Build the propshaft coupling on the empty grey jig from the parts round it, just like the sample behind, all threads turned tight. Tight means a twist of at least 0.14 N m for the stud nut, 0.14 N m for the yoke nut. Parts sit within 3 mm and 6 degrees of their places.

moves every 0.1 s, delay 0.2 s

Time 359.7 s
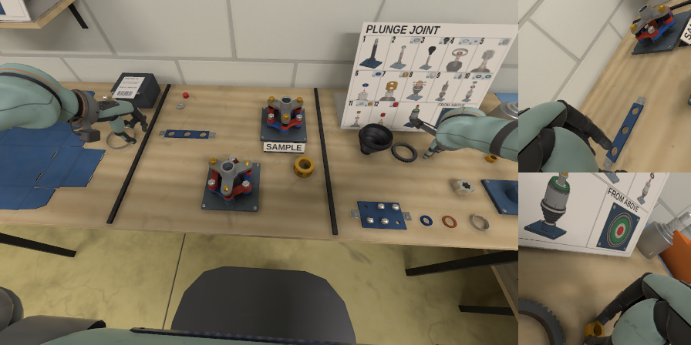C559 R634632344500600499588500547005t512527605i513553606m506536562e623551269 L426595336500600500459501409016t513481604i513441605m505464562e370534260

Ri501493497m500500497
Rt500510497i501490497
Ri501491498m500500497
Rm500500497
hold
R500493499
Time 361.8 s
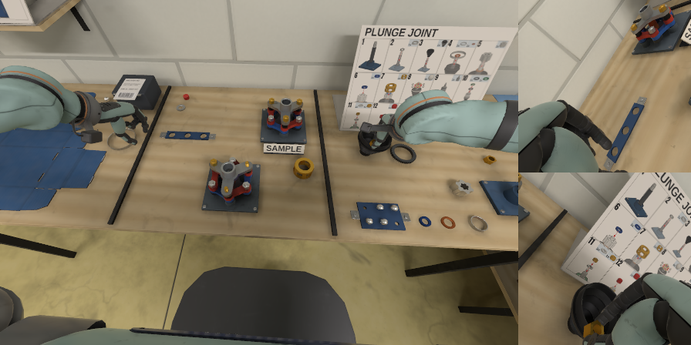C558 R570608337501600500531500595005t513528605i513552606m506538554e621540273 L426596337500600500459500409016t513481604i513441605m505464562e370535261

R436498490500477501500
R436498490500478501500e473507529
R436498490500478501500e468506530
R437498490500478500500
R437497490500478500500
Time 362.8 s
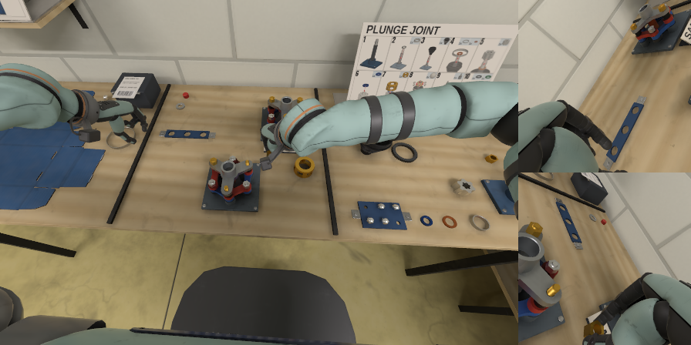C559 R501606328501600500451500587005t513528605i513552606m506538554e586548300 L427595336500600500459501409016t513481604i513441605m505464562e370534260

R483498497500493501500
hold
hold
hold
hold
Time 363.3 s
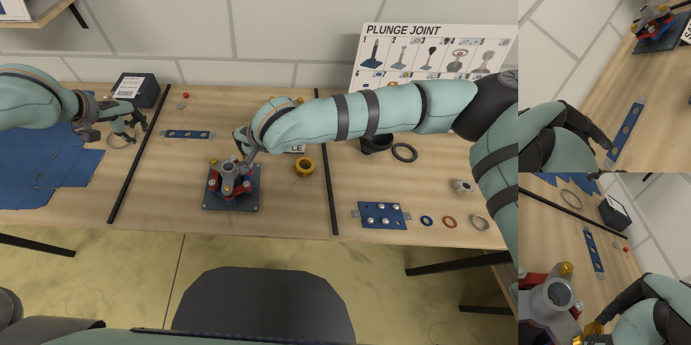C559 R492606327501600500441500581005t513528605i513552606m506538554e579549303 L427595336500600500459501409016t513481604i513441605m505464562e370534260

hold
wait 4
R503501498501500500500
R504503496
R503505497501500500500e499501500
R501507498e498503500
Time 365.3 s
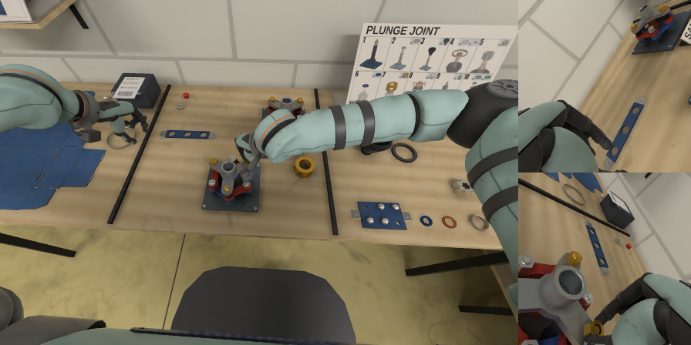C559 R493611326501600501442500581006t513526605i513553606m506538554e580552302 L427595336500600501459501409016t513481604i513441605m505464562e370534260

R489499489t500498500i500502500
R499498490t500495500i500504500m500500501
R513498496t500496500i500502500m500499504
R520499506m500500505
R518499514m499500505
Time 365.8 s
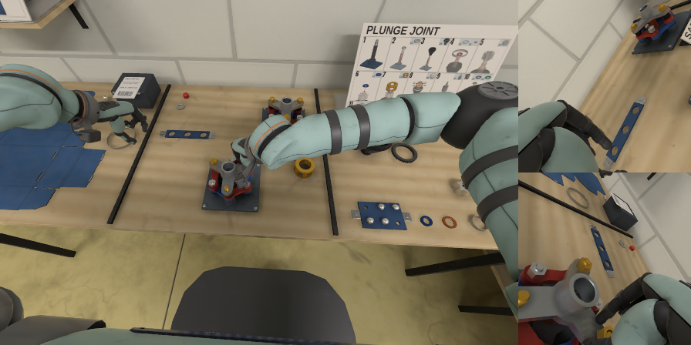C559 R492612323500600500442500581012t513522605i513558606m506537555e580553302 L427595336500600500459501409016t513481604i513441605m505464562e370534260

R509499516i499495499m499500505
R496498513i499496499
R485498503m500500502
R480498492i500499500m500500501
R485498484
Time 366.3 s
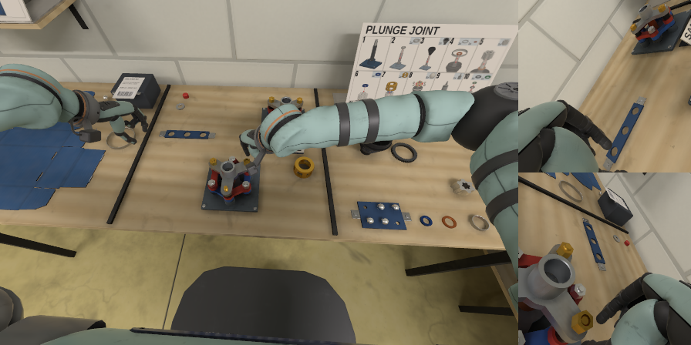C559 R493612329500600500441500581012t513522605i513556605m505537561e580553302 L426595336500600500459500409016t513481604i513441605m505464562e370534260

R493498481t504504500
R506499486t503505499
R517499494t501502500
R521499506
R518499515
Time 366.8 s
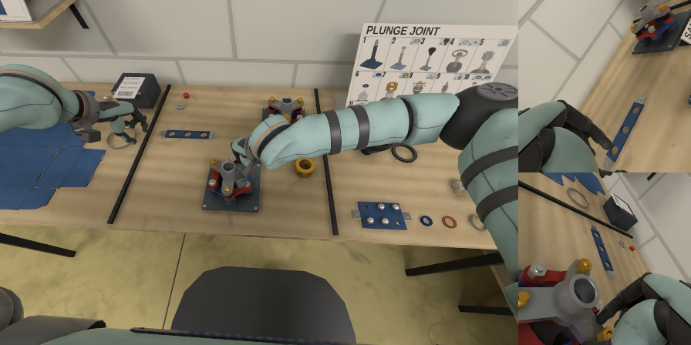C559 R492612323500600500441500581012t513522604i513557606m505537562e580553302 L427595336500600500459501409016t513481604i513441605m505464562e370534260

R509499516i499495499
R497498512i500497499
R485498502
R480499492e480498506
R485499485e485498504
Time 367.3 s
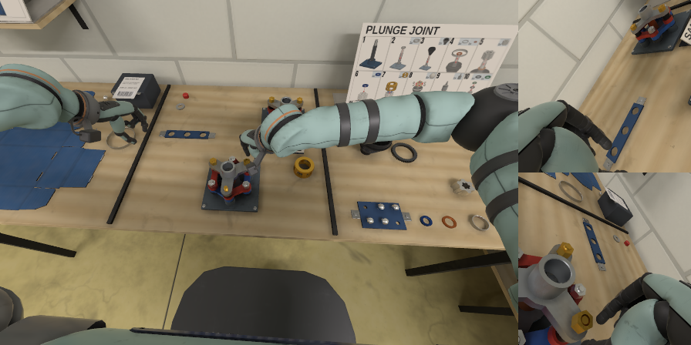C559 R493612329500600500442500581011t513522605i513556605m505537562e580553302 L426595336500600500459501409016t513481604i513441605m505464562e370534260

R493498481t504503499i500501500e493501501
R506498486t503504499
R517499495t501501499
R521499506
R518499514
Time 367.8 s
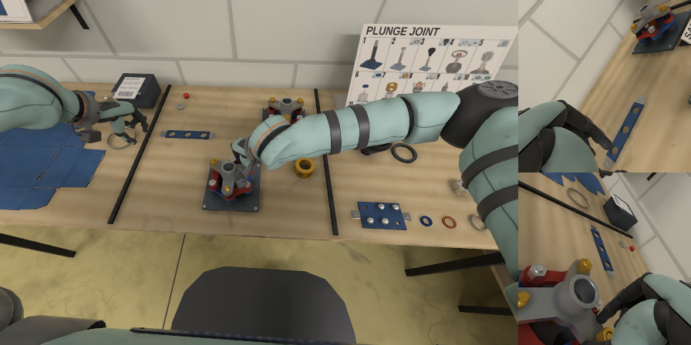C559 R492612323500600500441500581012t513522604i513558605m505537562e580553302 L427596336500600500459501409016t513481604i513441605m505464562e370535260

R509499516t499500500i499494499
R496498513
R485498502i500499500
R480498492
R485498485
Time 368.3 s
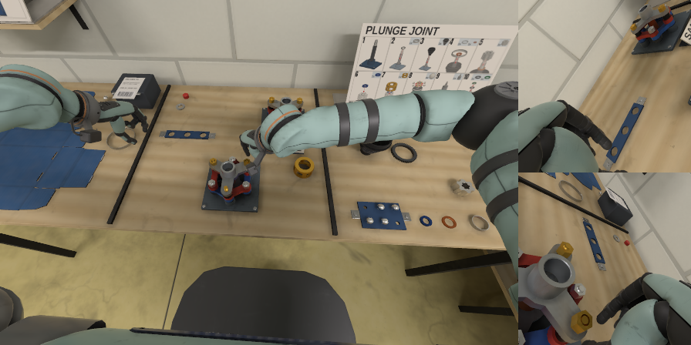C559 R493612329500600500441500581012t512522604i513557605m505537562e580552302 L426595336500600500459501409016t513481604i513441605m505464562e370534260

R493498481t505503500
R506499486t505505500
R517499494t502502500
R521499506t500501500
R518499515t499499500
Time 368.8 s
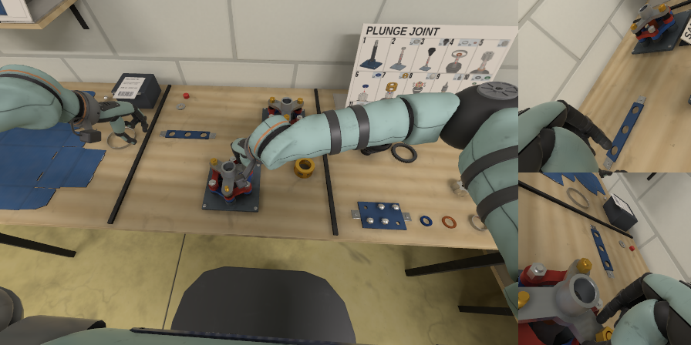C559 R492612323500600500441500581012t514523604i513558605m505537562e580553302 L427596336500600500459501409016t513481604i513441605m505464562e370535260

R509499516i499494499
R496498512
R485498502i500499500
R480498492
R485498485
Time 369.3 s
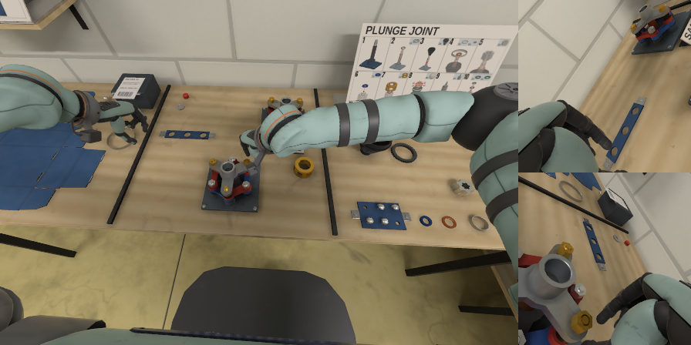C559 R493612329500600500441500581012t513522604i513557605m505537562e580553302 L426595336500600500459501409016t513481604i513441605m505464562e370534260

R493498481t504504500
R506499486e504496500
R517499495t501502500e514496497
R521499506
R519499514
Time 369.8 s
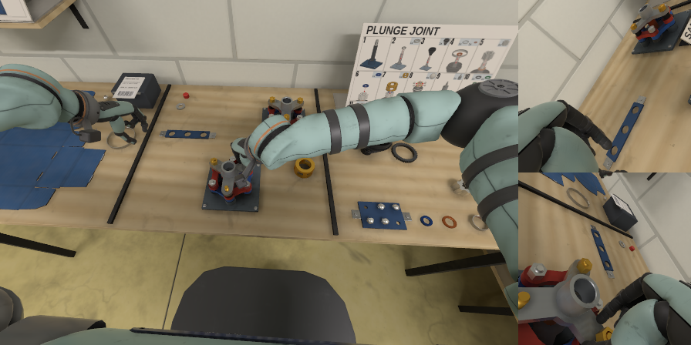C559 R492612323500600500441500581012t513522605i513558606m505537562e580552302 L427595336500600500459501409016t513481604i513441605m505464562e370534260

R509499516i499494499
R496498512
R485498502i500499500
R480498492
R485499485
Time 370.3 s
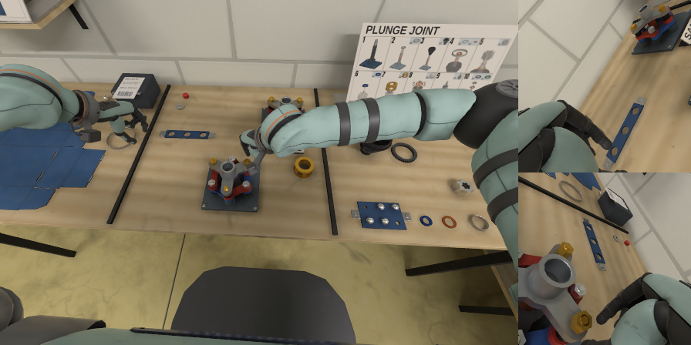C559 R493612329500600500441500581011t513522605i513556605m505537562e580552302 L426595336500600500459501409016t513481604i513441605m505464562e370534260

R493499481
R506498486
R517498495
R521499506
R519499514
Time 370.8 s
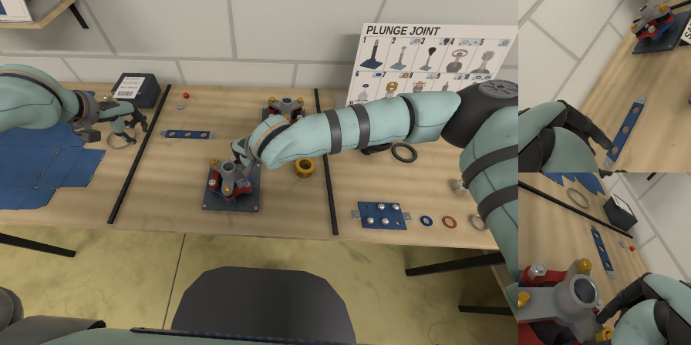C559 R492611323500600500441500581012t513522605i513558606m505537562e580552302 L427595336500600500459501409016t513481604i513441605m505464562e370534260

R509499516i499494499
R496499512
R484498503i500499500
R479498493
R485498484
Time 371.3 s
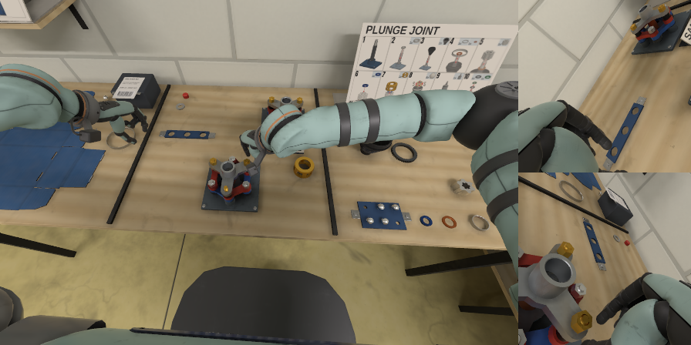C559 R493612329500600500441500581011t513522605i513556605m505537562e579552302 L426595336500600500459500409016t513481604i513441605m505464562e370534260

R492498480
R497499487
hold
hold
hold
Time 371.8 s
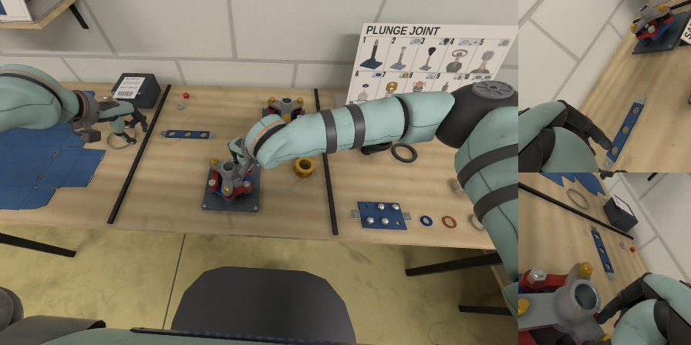C559 R489612323500600500442500581012t513522605i513557606m505537562e576553303 L427595336500600500459501409016t513481604i513441605m505464562e370534260

R510498498
R519498498e516495496
R521499506
R518499514
R509499516i499494499
R497499513
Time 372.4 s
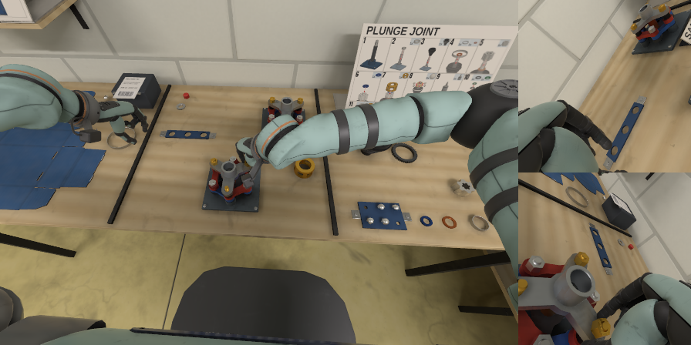C559 R495612325500600500441500581014t513522605i513561606m505537562e583552301 L427596336500600501459501409016t513481604i513441605m505464562e370535260

R485498503i500499500
R480498492
R485498484
R493498481
R506499486
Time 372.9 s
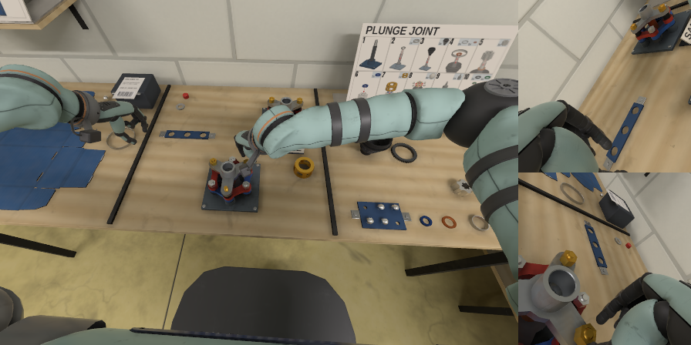C559 R490612327500600500441500581016t509518605i513557606m505537562e577552303 L426595336500600500459501409016t513481604i513441605m505464562e370534260

R517499494
R521499506
R519499515
R509499516i499494499
R496498512
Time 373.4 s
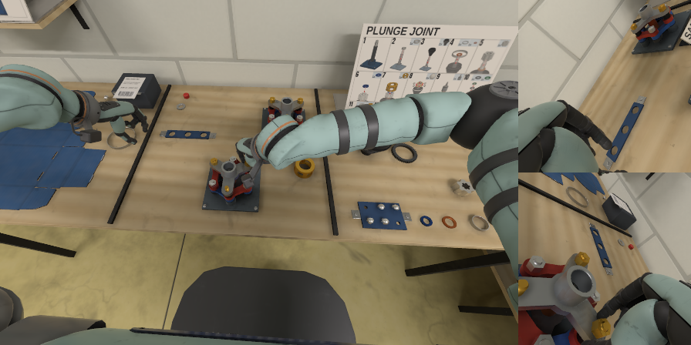C559 R495612325500600500441500581014t513522605i513561606m505537562e584552301 L427596336500600500459501409016t513481604i513441605m505464562e370535260

R485498503
R480498492
R484499484i500500499
R493499481
R506498486
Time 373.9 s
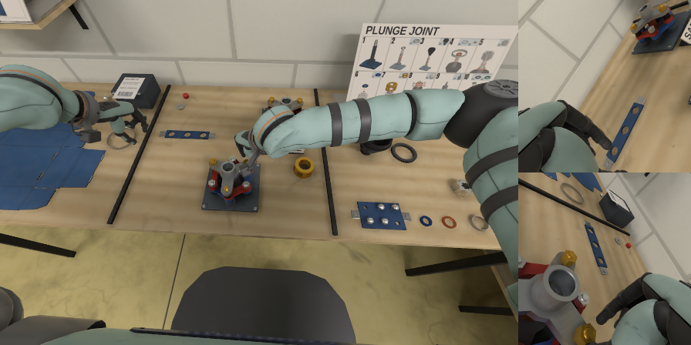C559 R490612327500600500441500581015t509518605i513556606m505537562e577552303 L426595336500600500459501409016t513481604i513441605m505464562e370534260

R517499494i500501501
R521499506e517495496
R519499515
R510499517i499494499
R496498512
